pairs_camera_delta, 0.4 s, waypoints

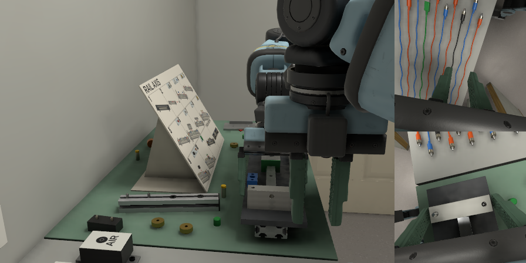R 144 115 739, -6 97 -23, -98 -2 18, 102. L 127 85 409, 3 96 28, 98 2 -17, 27. Base. Camera 1268, -3 -96 -28

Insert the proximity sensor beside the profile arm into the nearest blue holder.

R: position x=+1 y=-14 z=+4 rotation rx=+0.1 ry=-0.2 rz=-0.1 grip=+5 | L: position x=+0 y=+0 z=+0 | base forward=+0 left=+0 turn_left=+0.0
